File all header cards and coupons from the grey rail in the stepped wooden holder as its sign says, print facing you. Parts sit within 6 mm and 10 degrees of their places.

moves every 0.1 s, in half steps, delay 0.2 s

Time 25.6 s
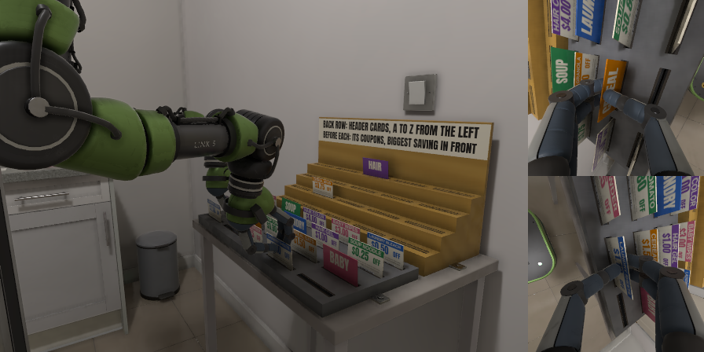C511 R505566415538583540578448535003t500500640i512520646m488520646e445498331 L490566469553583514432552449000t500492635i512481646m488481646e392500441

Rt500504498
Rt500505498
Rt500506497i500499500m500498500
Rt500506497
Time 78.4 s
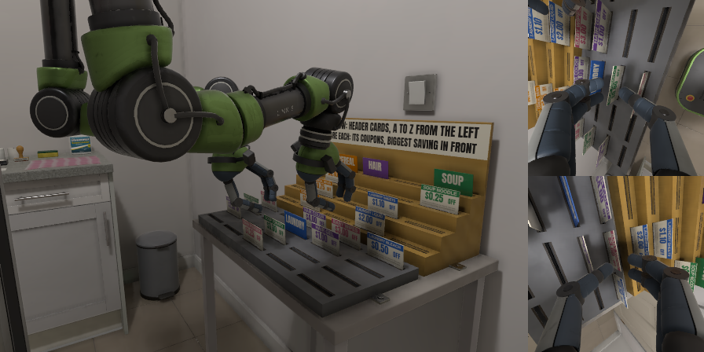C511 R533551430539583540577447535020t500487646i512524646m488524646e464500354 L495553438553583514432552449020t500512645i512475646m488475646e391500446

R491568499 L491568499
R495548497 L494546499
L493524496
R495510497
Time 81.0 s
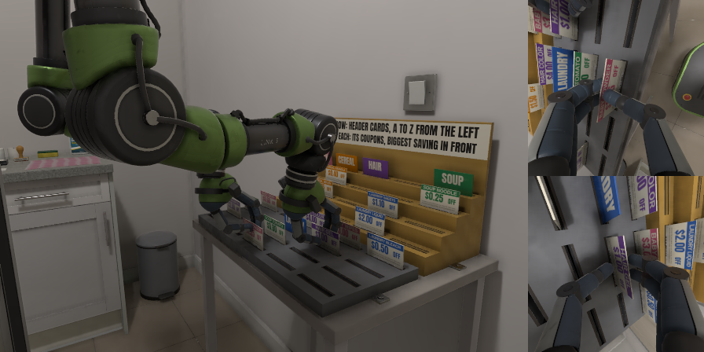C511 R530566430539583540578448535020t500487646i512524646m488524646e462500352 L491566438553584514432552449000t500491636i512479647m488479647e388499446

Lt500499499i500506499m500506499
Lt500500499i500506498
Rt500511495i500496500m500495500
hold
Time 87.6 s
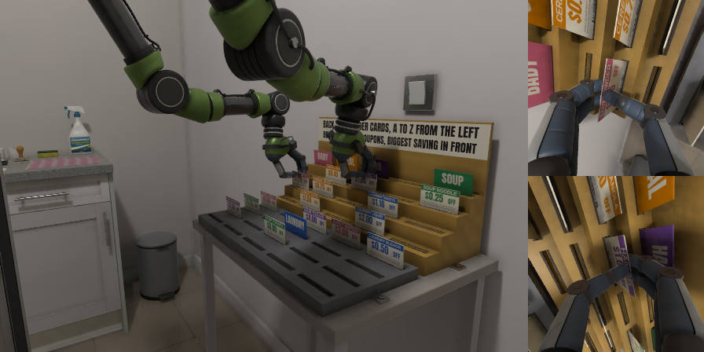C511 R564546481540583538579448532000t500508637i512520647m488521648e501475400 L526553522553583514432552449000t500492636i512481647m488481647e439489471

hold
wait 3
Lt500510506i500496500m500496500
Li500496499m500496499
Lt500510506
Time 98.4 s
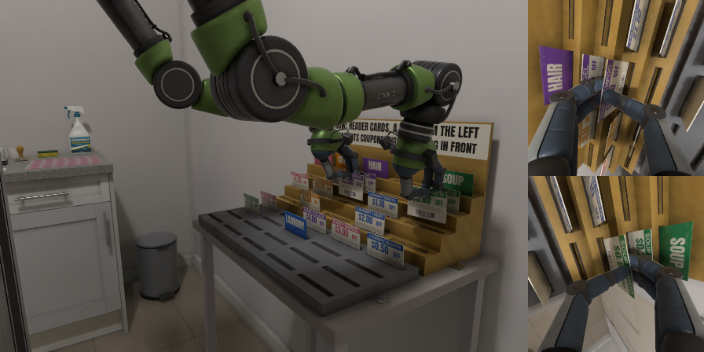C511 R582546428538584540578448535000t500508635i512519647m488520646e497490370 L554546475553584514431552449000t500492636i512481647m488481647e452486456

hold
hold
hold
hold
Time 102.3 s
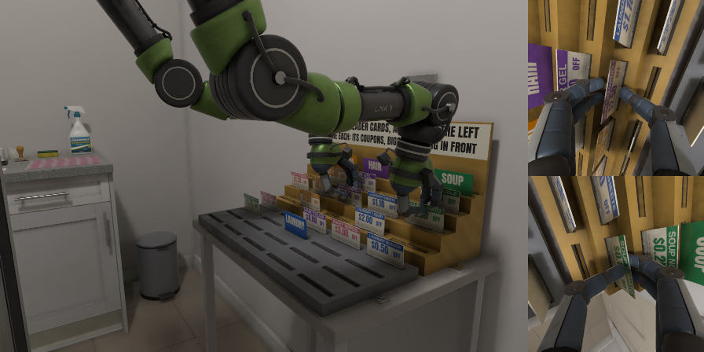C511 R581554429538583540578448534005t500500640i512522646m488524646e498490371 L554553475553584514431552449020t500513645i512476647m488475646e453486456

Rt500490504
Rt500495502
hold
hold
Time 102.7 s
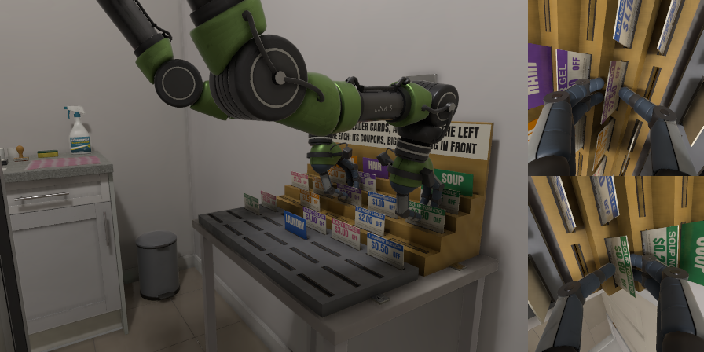C511 R581554429538583540578448534019t500488645i512525647m488525646e498490371 L554553475553584514431552449020t500513645i512476647m488475646e453486456

hold
L497470501
L495442492
L486434461
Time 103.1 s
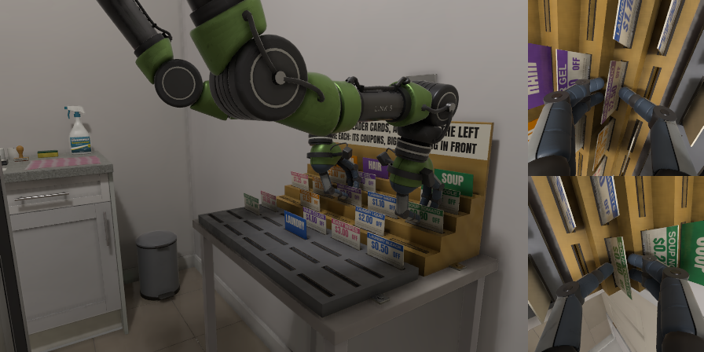C511 R581554429538583540578448534020t500488646i512525647m488525646e498490371 L554553475553584514431552449020t500513645i512476647m488475646e453486456

L476446423
L466472392
L461494377
L460518374
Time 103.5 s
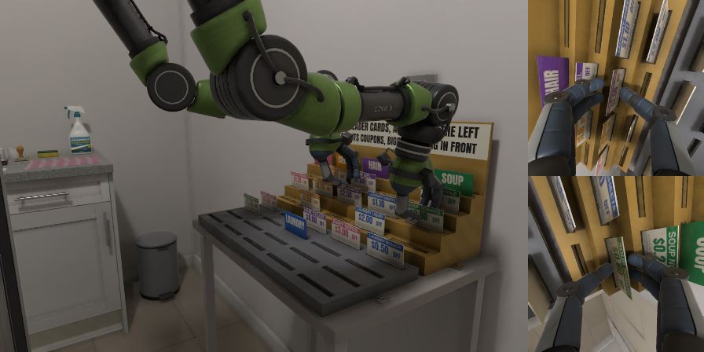C511 R581554429538583540578448534020t500488646i512525647m488525646e498490371 L551543465553584514431552449020t500513645i512475647m488475646e448489452

L460536379
L465560394
L471578411
L482588443
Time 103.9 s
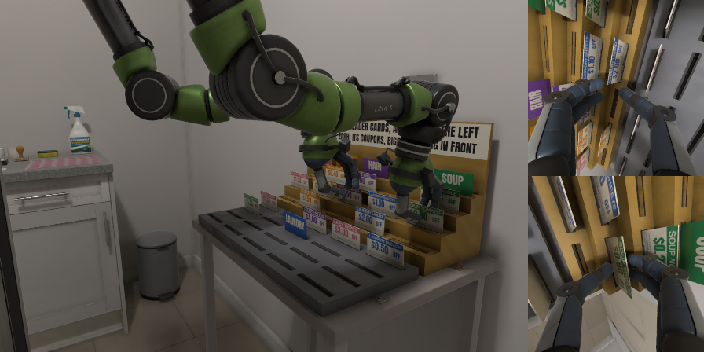C511 R581554428538583540578448534020t500488646i512525647m488525646e498490371 L545548445553584515431552449020t500513645i512475647m488475646e441493445

L491584472
L496566491
L493546496
hold
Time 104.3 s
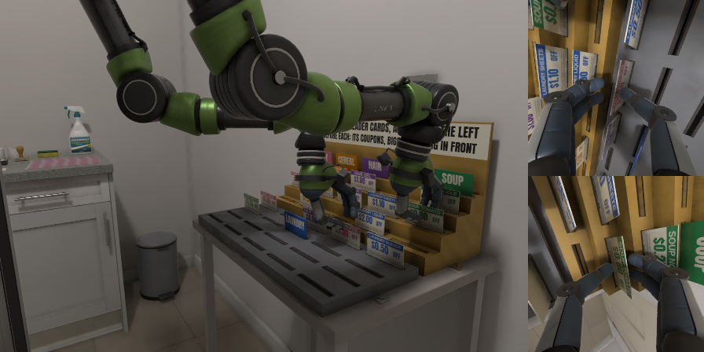C511 R581554429538583540578448534020t500488646i512525647m488525646e498490371 L543563437553584515431552449020t500513645i512475647m488475646e440493443

L494510499
hold
hold
hold
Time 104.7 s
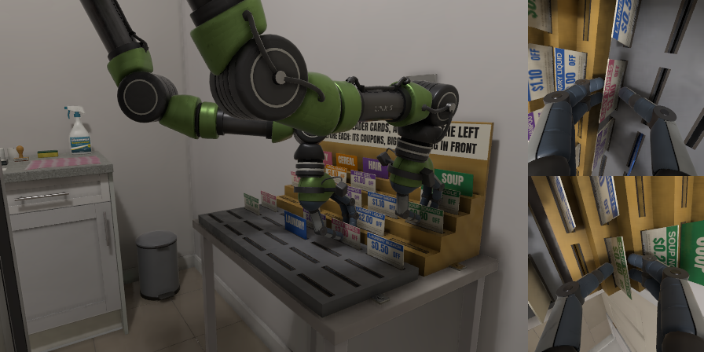C511 R581554429538583540578448534020t500488646i512525647m488525646e498490371 L543566437553584514431552449020t500513645i512475647m488475646e440493443

Lt500493498i500505500m500505500
Lt500489495
Lt500489495
Lt500490495
Lt500491496
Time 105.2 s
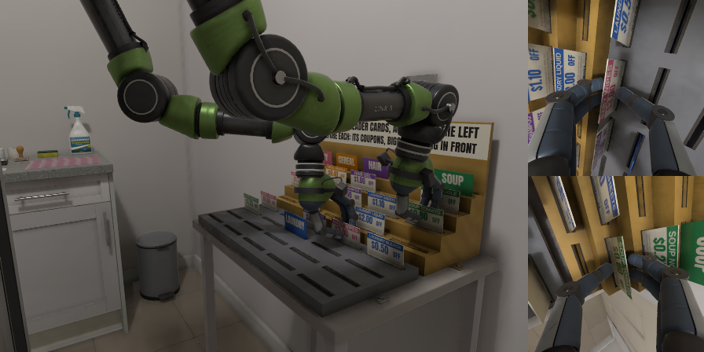C511 R581554429538583540578448534020t500488646i512525647m488525646e498490371 L543566437553584514431552449011t500507643i512479647m488478646e440493443

Lt500492496
hold
Lt500495497
Lt500494497m500501500
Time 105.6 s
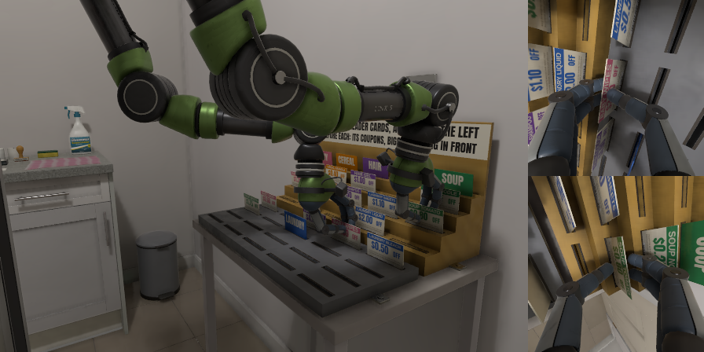C511 R581554429538583540578448534020t500488646i512525647m488525646e498490371 L543566437553584514431552449000t500495637i512480647m488480646e440493443

Lt500494496
Lt500495497i500502499m500503500
Li500504499m500504500
Lt500499499i500505498m500506499
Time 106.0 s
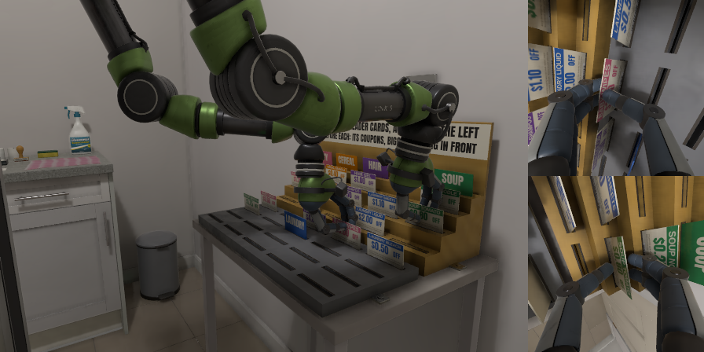C511 R581554429538583540578448534020t500488646i512525647m488525646e498490371 L543566437553584514431552449000t500490635i512479647m488479647e440493443

Lt500501501i500507498m500507498
L497480501t500503502i500508498
L497450501
L494416506
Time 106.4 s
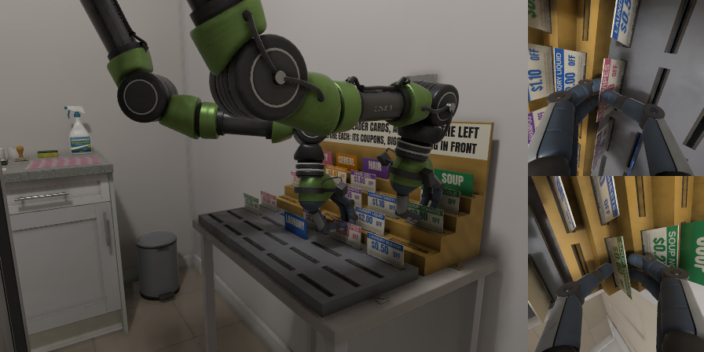C511 R581554429538583540578448534020t500488646i512525647m488525646e498490371 L543566437553584514431552449000t500491635i512480647m488480647e440493443

L489390514
L478382533
L465388556
R497482501 L453406579501500498500
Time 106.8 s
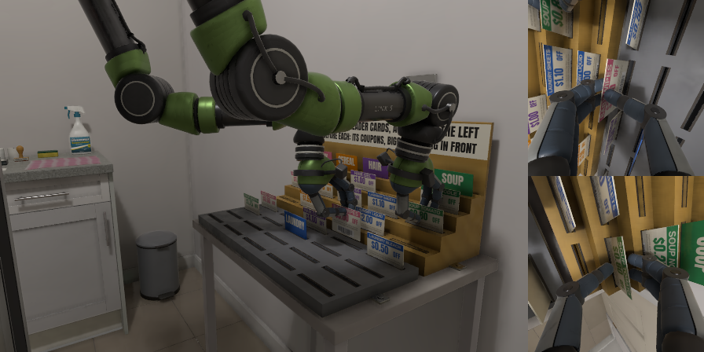C511 R581554429538583540578448534020t500488646i512525647m488525646e498490371 L542552438553584514431552449000t500493636i512482647m488482647e437494443

R496456502 L443426596502498497500
R475440518 L436446609504498493500
R441442544 L432464615505498491500
R407454568 L428478618505498491500
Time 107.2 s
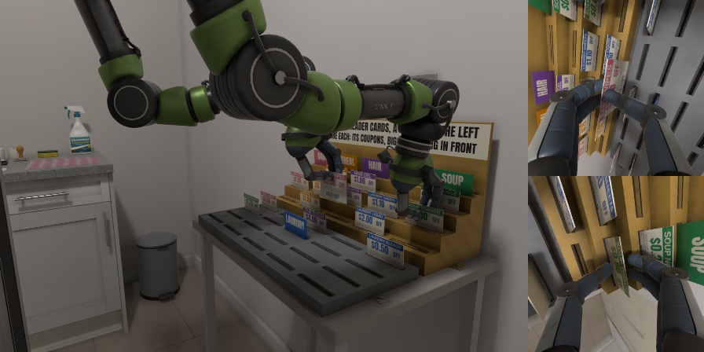C511 R581551429538583540578448534020t500488646i512525647m488525646e497490371 L536538449554583514432553449000t500493636i512482647m488482647e432496446

R389466581 L429488621504498493500
R384474587 L429496621506498494500
R385480588 L429504621505498496500
R385484588 L430510619505498496500
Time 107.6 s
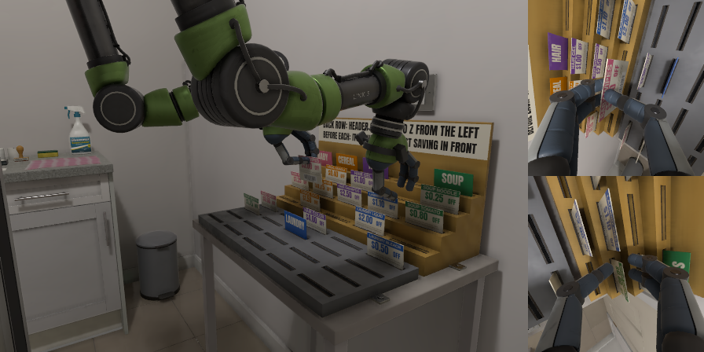C511 R566542440539583540578448534020t500488646i512525647m488525646e488493372 L523533472558580517435557450000t500493636i512482647m488482647e420499450

R384486587 L430514619
R382488586 L431518617
R381490588 L431522617
R383494589 L432526615501500503500
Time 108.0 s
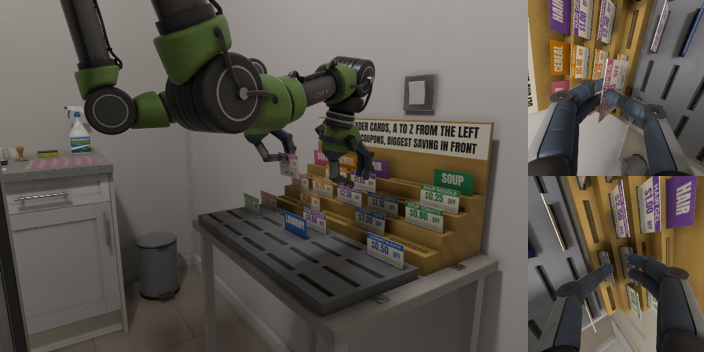C511 R547540455539583539578448534020t500488646i512525647m488525646e481494375 L511534492560578518437560451000t500493636i512482647m488482647e414500451

R383496589 L432530615500500504500
R384500587 L433534614499500506500
R384504587500498500500 L435538615497500505500
R385510585 L434542612496500507500
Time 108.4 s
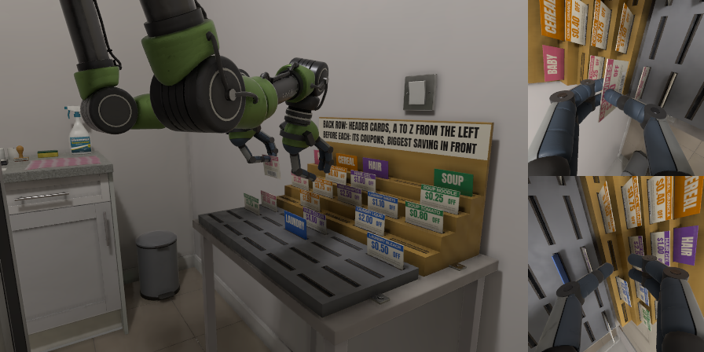C511 R527539470539583539578448534020t500488646i512525647m488525646e476494381 L500539512559579518436559451000t500493636i512482647m488482647e415499455

R385516585 L435548610496500511500
R386524584 L442552598496500511500
R387536582 L454554578
R398556575 L469544549500500504500
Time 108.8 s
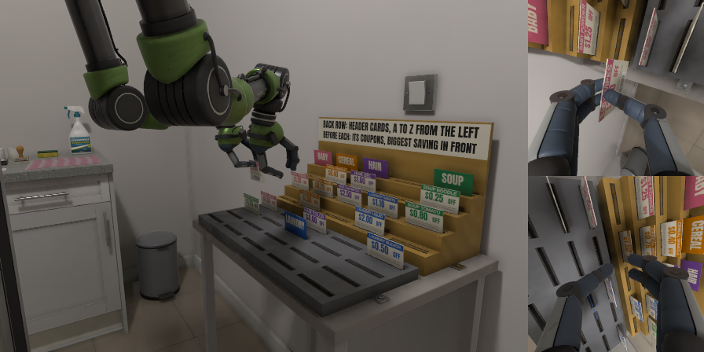C511 R511540483539583539578448535020t500488646i512525647m488525646e473492387 L490546529556581515434555450000t500493636i512482647m488482647e417498462

R411578564 L483526525
R437592544
R467594525
R489580507 L500498496500500500500
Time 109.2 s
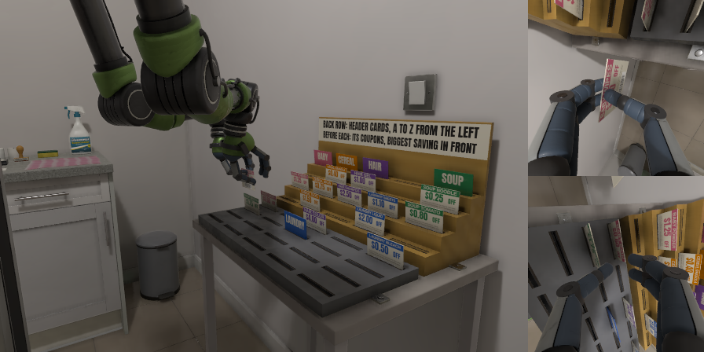C511 R491551498539584539578448535020t500488646i512525647m488525646e468487399 L484554540553583514432552449000t500493636i512482647m488482647e419496469

R497558498
R496534495
hold
hold
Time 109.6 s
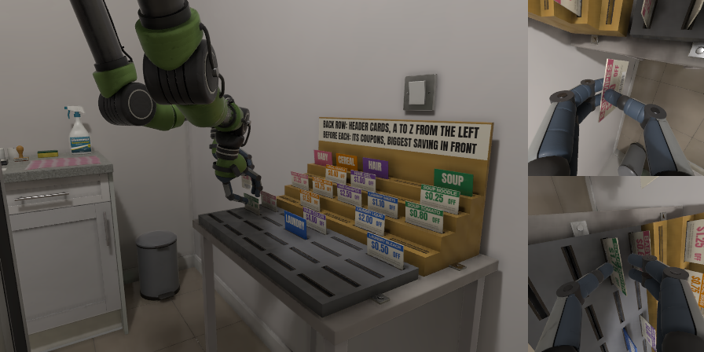C511 R489564501539583539578448535020t500488646i512525647m488525646e468484402 L484554540553584514432552449000t500493636i512482647m488482647e419496469

hold
hold
hold
hold
R500498496
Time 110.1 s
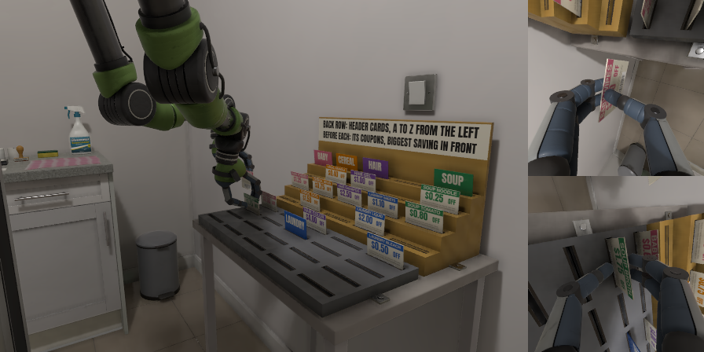C511 R488566500538583539578448535020t500488646i512525647m488525646e468484403 L484554540553584514432552449000t500493636i512482647m488482647e419496469

R501498494 L500496496
hold
hold
hold
hold
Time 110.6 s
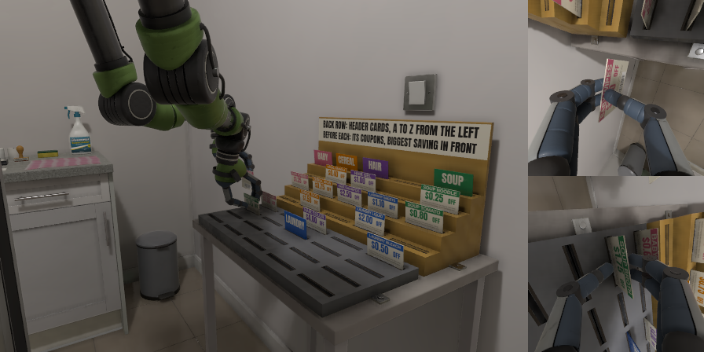C511 R489566500538583539578448535020t500488646i512525647m488525646e468484402 L484554540553584514432552449000t500493636i512482647m488482647e419496469

Rt500511495i500495500m500496500
hold
Rt500511495m500496501
Rt500510495m500497500
Rt500509495m500498500
Rt500507496
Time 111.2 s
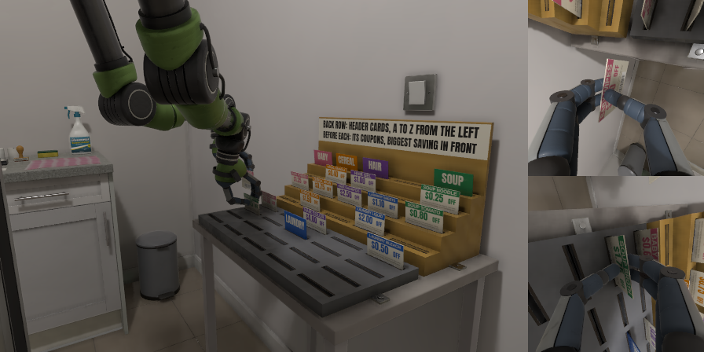C511 R488566500538583539578448535004t500499640i512520647m488521647e468484402 L484554540553584514432552449000t500493636i512482647m488482647e419496469

hold
Rt500504498
Rt500505497i500499500m500499500
Rt500506497i500498500m500498500
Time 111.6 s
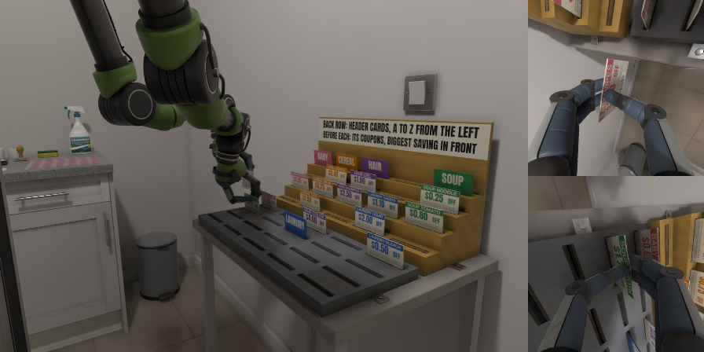C511 R488566500538583539578448535000t500507636i512520647m488520647e468484402 L484554540553584514432552449000t500493636i512482647m488482647e419496469

Ri500497500m500497500
Rt500503499i500495499m500495500
Rt500501500i500493498m500494499
Rt500498501i500493498m500493498
